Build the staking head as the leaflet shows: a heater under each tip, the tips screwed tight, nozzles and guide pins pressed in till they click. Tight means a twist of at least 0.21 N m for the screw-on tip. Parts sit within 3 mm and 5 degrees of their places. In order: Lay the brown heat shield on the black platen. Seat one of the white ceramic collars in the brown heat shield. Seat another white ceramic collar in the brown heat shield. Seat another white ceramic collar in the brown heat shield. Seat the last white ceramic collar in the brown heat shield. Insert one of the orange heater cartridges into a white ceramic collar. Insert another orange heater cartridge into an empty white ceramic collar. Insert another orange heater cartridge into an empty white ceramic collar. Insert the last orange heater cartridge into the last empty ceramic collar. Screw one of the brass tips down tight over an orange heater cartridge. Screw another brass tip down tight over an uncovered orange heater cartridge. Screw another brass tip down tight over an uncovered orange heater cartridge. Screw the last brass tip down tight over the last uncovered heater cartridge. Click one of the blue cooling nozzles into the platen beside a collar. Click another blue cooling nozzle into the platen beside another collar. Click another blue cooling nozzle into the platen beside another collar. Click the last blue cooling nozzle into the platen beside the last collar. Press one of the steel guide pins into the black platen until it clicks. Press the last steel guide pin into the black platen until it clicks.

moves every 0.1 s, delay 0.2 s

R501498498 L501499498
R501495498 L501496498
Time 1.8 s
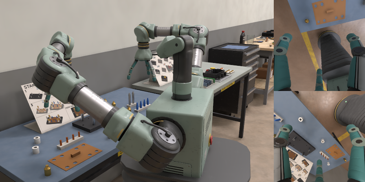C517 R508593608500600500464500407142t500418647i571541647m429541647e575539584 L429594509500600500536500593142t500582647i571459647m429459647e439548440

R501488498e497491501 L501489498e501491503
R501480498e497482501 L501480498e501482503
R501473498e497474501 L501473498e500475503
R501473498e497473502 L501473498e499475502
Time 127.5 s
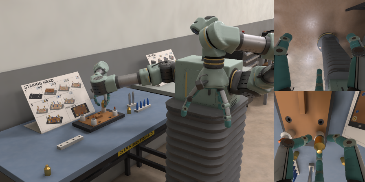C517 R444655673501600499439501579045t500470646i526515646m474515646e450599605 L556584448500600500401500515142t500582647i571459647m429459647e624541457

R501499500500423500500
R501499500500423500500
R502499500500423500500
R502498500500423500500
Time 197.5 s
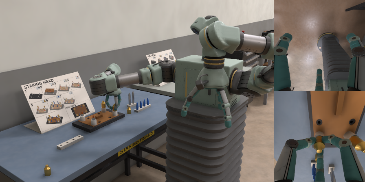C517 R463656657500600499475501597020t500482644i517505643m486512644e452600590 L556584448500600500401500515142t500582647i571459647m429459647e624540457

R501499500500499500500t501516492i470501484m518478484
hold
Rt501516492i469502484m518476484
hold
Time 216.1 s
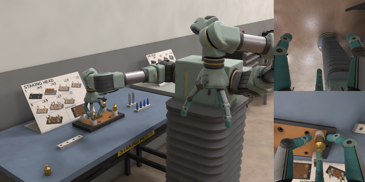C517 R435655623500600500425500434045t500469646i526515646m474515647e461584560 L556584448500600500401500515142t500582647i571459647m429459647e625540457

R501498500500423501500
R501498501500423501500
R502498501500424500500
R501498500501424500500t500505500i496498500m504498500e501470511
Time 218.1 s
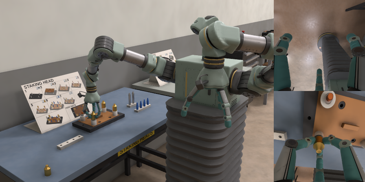C517 R435655623500600500593500536021t500480645i515509643m484510644e461551576 L556584448500600500401500515142t500582647i571459647m429459647e624540457

R501498500500577501500t500517491i480488487m522485485
R500498501500577501500t500518490i479487486m523484484
R500498501500577501500
R500498501500576500500e499531485
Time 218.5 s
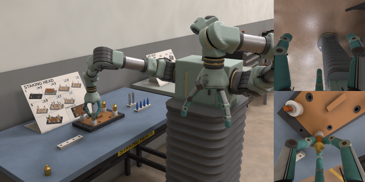C517 R435655623500600500593500462020t500481644i515509643m484510644e461559569 L556584448500600500401500515142t500582647i571459647m429459647e624540457

R500498501500576500500
R500498502500577500500
R501498502500577500500
R501498502500577500500
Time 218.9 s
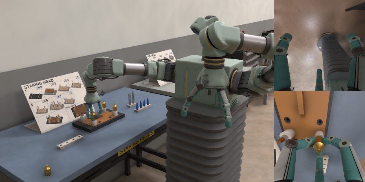C517 R435655622500600500531500405020t500481644i515508643m485510644e461570564 L556584448500600500401500515142t500582647i571459647m429459647e625540457

R501498502500577500500e502530491
R501498502500577500500
R502498502500577500500m521483485
R502498502500577500500
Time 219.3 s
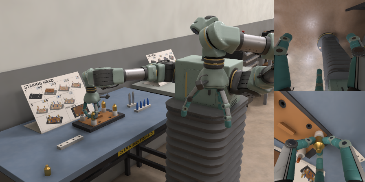C517 R434655622500600500447500415020t500481644i515508643m485510644e461580560 L556584448500600500401500515142t500582647i571459647m429459647e625540457

R502498502500577500500
R502498502500577500500e503532499
R503498502500577500500
R503498502500577500500
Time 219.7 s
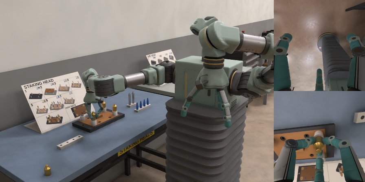C517 R434655623500600500401500486020t500480644i514508643m484509644e462591559 L556584448500600500401500515142t500582647i571459647m429459647e625541457

R503498501500577500500
R503498501500577500500e505530502
R503498501500577500500
R503498501500578500500
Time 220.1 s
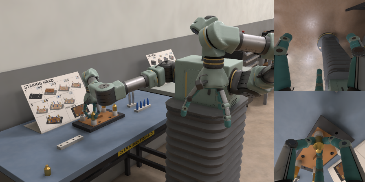C517 R434655623500600500426500567020t500480644i514508643m484509644e463601560 L556584448500600500401500515142t500582647i571459647m429459647e625540457

R503498500500578500500
R502498500500564500500
R502498500499541500500
hold
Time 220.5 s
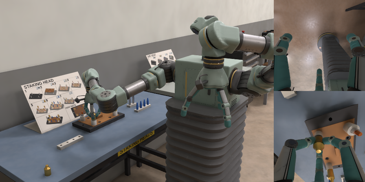C517 R434655623500600501504499600020t500480644i514508643m484509644e464611562 L556584448500600500401500515142t500582647i571459647m429459647e625540457

Rt500518491i480486486m522483484
hold
hold
R501498499500497500500t500514493i484489490m517487489
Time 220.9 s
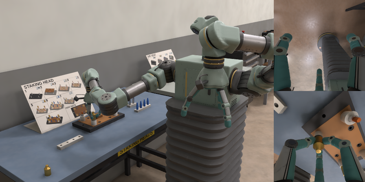C517 R435655623500600500529500596020t500480645i514508643m484509644e465615564 L556584448500600500401500515142t500582647i571459647m429459647e625540457

R501498499500494500500t500505498i494496497m506495497
R501498499500491500500t500499500i501500500m499500500
R502498499500486500500t500498500i502501500m499501500
R502498500500468500500t500497500i503501500m498501500
R502498500500448500500t500496500i503501500m497502500e497478492
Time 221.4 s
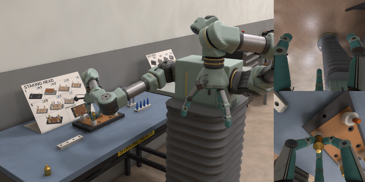C517 R434655623501600500524500597024t500479645i515510644m482510645e464614563 L556584448500600500401500515142t500582647i571459647m429459647e625540457

R501498500499433500500t500494501i508503501m493504501
R501498500499426501500t500494501i510504502m493504501
R501498501500424501500i507504502m495503501
R502499501500424500500t500497501m497502501
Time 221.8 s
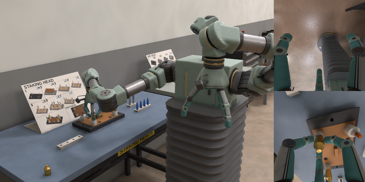C517 R435655623501600500467501594035t500473645i521512645m478512645e463606561 L556584448500600500401500515142t500582647i571459647m429459647e625540457

R501499501500424500500e497469496
R501498500500423500500
R501498501500423500500
R501498500500423500500
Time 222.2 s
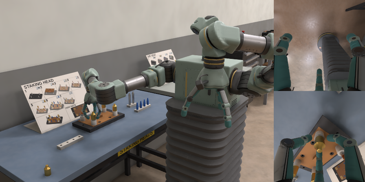C517 R435655623500600500411501546044t500470646i526515646m474515646e462599560 L556584448500600500401500515142t500582647i571459647m429459647e625540457

R501499501500423500500
R501498500500423500500e499468502
R501499500500423500500
R501498500500424500500
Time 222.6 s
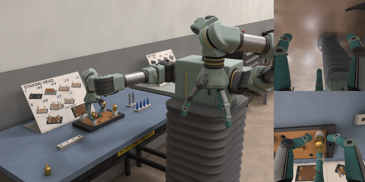C517 R435655623501600500408500461045t500469647i526515646m474515646e461588560 L556584448500600500401500515142t500582647i571459647m429459647e625540457

R501498500500424500500
R501498500500423500500
R501499500499423500500
R501498501500423500500t500504500i497498500m503498500e500469512
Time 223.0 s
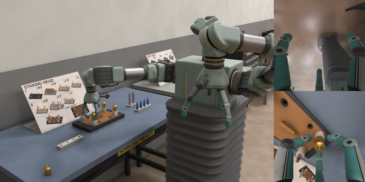C517 R435655623501600500470500404045t500469647i526515646m474515646e461578561 L556584448500600500401500515142t500582647i571459647m429459647e625541457

R501498501500423500500m504498500
R501498500500423500500t500504500i497498500
R502499500500423500500t500505498i493496498m507496498
R502499500500424500500t500501500i499499500m501500500
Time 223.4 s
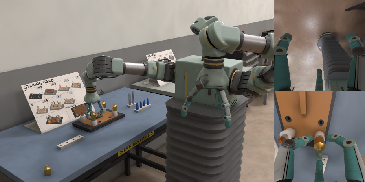C517 R434655623501600500555500416040t500472647i525514646m476514646e461567565 L556584448500600500401500515142t500582647i571459647m429459647e625540457

R502498500499424500500i500500501e503468521
R501498500499424500500t500502501i499499501m501499501
R501498500499423500500t500504501i497498501m503498501
R501499500500427500500t500505500i496498500
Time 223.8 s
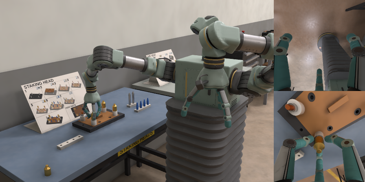C517 R435655623501600500599499488034t500475646i522512646m479512646e461557571 L556584448500600500401500515142t500582647i571459647m429459647e625540457

R501499500500450501500t500505500i496498500m504497500
R501499500500477501500t500506500i495497500m505497500
R501498500500497500500t500500499m505497500
R502498500500509500500t500506497i494496497m508496496
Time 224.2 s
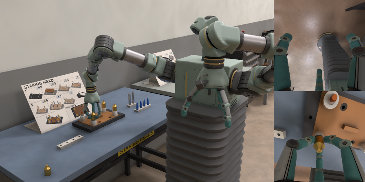C517 R435655623500600500576500566025t500480647i518510647m482510647e462547581 L556584448500600500401500515142t500582647i571459647m429459647e625540457

R502499500500530500500t500515492i483489489m519490488
R501499501500551500500t500524487i473485480m527485480
R501498501500567500500t500525486i471484479m528483479
R501498501501574500500i472485480m526482480
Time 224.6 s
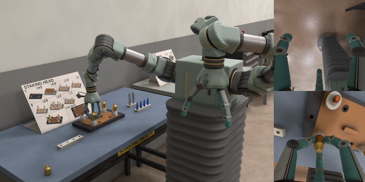C517 R435655623500600500581499558021t500481646i517509647m485510647e462548580 L556584448500600500401500515142t500582647i571459647m429459647e624540457

R501497501501576500500
R501497501501577500500t500523487e498533477
R501497501501577500500m526481480
R501498501501577500500
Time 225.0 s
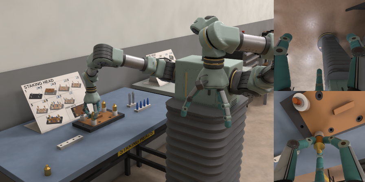C517 R435655623501600500596499473020t500482646i516509646m486510646e461561569 L556584448500600500401500515142t500582647i571459647m429459647e625540457

R501497501501577500500
R501497501501577500500
R501498502500577500500e500531489
R501498502500577500500
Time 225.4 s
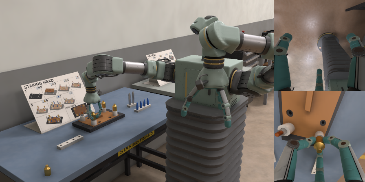C517 R435655623501600500541500409020t500482646i516509646m486510646e461572563 L556584448500600500401500515142t500582647i571459647m429459647e625540457

R502497502500577500500
R502497502501577500500m525480480
R502498501501577500500e503530492
R502497501501577500500
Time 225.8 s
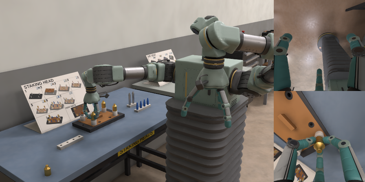C517 R434655623501600499456500410020t500482646i516509646m486510646e461582561 L556584448500600500401500515142t500582647i571459647m429459647e625540457

R502497501500577500500
R502498501500577500500
R502497501500577500500
R502497501501577500500
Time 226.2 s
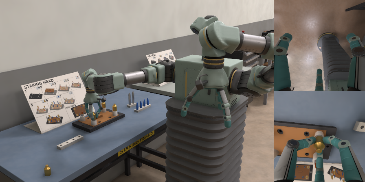C517 R434655623501600500406501466020t500482646i516509646m486510646e462589560 L556584448500600500401500515142t500582647i571459647m429459647e625540457

R502497501501577500500m525479480
R502498501500577500500e504530503
R502498501500577500500
R502497501500577501500
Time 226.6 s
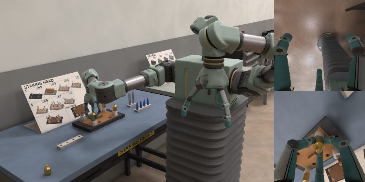C517 R434656623501600500419500559020t500482646i516509646m485509646e463603560 L556584448500600500401500515142t500582647i571459647m429459647e625540457

R502497500501577500500
R502497500501573500500
R501497500500553500500
hold
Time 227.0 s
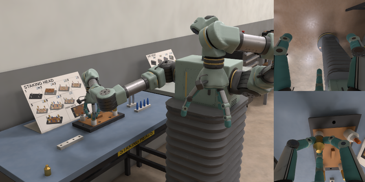C517 R435656623501600500493500600020t500482646i515509646m485509646e464613562 L556584448500600500401500515142t500582647i571459647m429459647e625540457

hold
hold
hold
Ri473483480m525479479
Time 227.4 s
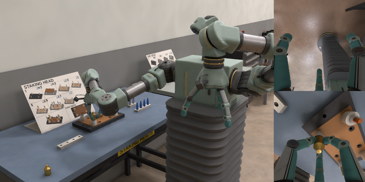C517 R435656623501600500529500596020t500482646i515509646m485509646e465615564 L556584448500600500401500515142t500582647i571459647m429459647e625540457

hold
Rt500518491i479487486m520485486
R501497500500497500500t500506497i492495496m507494496
R501497500500495500500t500499500i501500500m499500500
R502498500500492500500t500498500i502501500m499501500e500495496
R502498500500488501500t500497500i503501500m498501500
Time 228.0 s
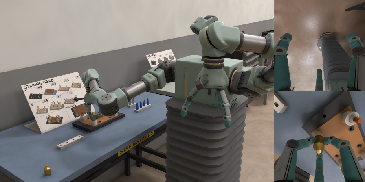C517 R434655623501600500527500596022t500480646i516509646m484509646e465615564 L556584448500600500401500515142t500582647i571459647m429459647e625540457

R502498500500469500500t500497500i503502500m498502500
R502498500500449500500t500491500i509505500m491505500
R501498500500433500500
R501499501500427500500e496471493
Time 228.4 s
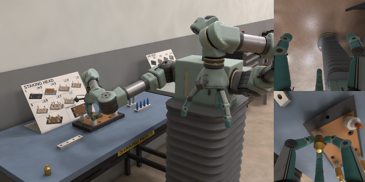C517 R435655623500600500506500600029t500476646i519512646m481511647e464613563 L556584448500600500401500515142t500582647i571459647m429459647e625540457

R501499501499424500500
R501499501499423500500
R501498501500423500500
R501498500500423500500
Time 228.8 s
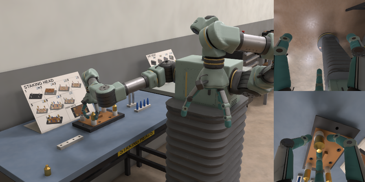C517 R435655623501600499423501564045t500469646i526516646m473515647e463601560 L556584448500600500401500515142t500582647i571459647m429459647e625540457

R501498500500424500500e498471498
R501499500500424500500
R501498500500423500500
R501499500500423500500e499470501
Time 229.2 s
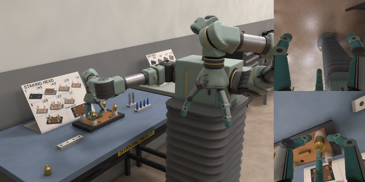C517 R435655623501600500400501493046t500469646i527516646m473515647e462594560 L556584448500600500401500515142t500582647i571459647m429459647e625540457

R501498500500423500500
R501498500500423500500
R501498501500423500500
R501499501500424500500e500469507
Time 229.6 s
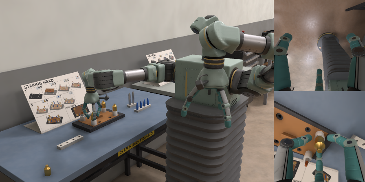C517 R435655623501600500451500413046t500469646i527516646m473515647e461581561 L556584448500600500401500515142t500582647i571459647m429459647e625540457

R502499501500424500500
R501498500500423500500t500503500i497498500m504498500
R502498500500423499500t500504500
R501498500500423499500t500504500i496498500
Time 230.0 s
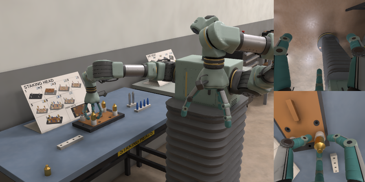C517 R435655623501600500524500403045t500470646i527516646m473515647e461573563 L556584448500600500401500515142t500582647i571459647m429459647e625540457

R501499500500423500500t500505499i493496498m507496498e502469516
R501498500499423500500t500501500i499499500m501499500
R501498500499423500500t500505499i494496498m507496498
R502498501499424500500t500502501i499499501m502499501
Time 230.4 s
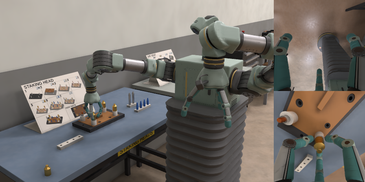C517 R435655623501600501594500467032t500475646i521512645m480512646e461560569 L556584448500600500401500515142t500582647i571459647m429459647e625540457

R501499500499424500500t500503501i498499501m503498501
R501499500500428500500t500503501i498499502m498501501
R501498500500450500500t500505500i497498501
R501498500500476501500t500505500i496497500
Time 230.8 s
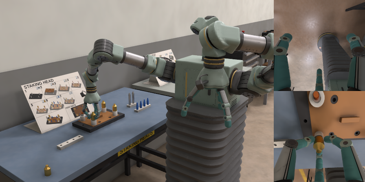C517 R435655623501600500587499550027t500479647i519511647m481510647e461550578 L556584448500600500401500515142t500582647i571459647m429459647e625540457

R502498500500497500500t500500499i495497500
R502499500500510500500t500502499i498499499m502499499
R503499500500531500500t500511495i488493493m513493494
R502499500500551500500t500521490i477487485m523487487
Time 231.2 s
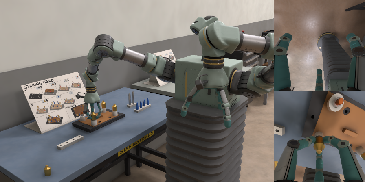C517 R434655623500600500576499564025t500480647i516509648m480511647e462548580 L556584448500600500401500515142t500582647i571459647m429459647e624541457

R502498500501567500500t500526486i470484478m528484481
R502498500501574500500e497531473
R502498500501577501500i470486479m526483482
R502498500500577501500t500523487
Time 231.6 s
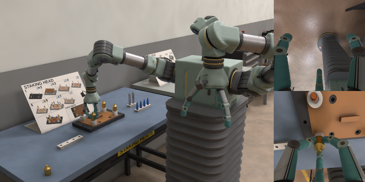C517 R434656623501600501600499505020t500483646i515507646m484511645e461556572 L556584448500600500401500515142t500582647i571459647m429459647e624540457

R502498500500577501500
R501498500500577500500
R501498500501577500500
R501498500501577500500i470486479m526482481
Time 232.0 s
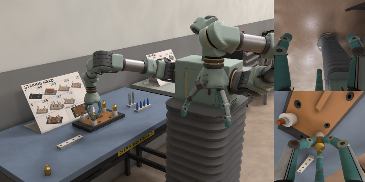C517 R435656623501600500576500434019t500483646i515507646m484511645e461563567 L556584448500600500401500515142t500582647i571459647m429459647e625540457

R501498500501577500500e501532487
R500498500500577500500
R500498500500577501500
R500498501500577501500
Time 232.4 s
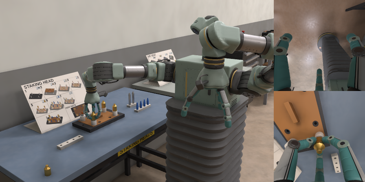C517 R435656623501600500487501401019t500483646i515507646m484511645e461577562 L556584448500600500401500515142t500582647i571459647m429459647e625540457

R500498501501577500500i470487479m525481482
R500498501501577500500e502529496
R500498502501576500500
R500498502500576501500
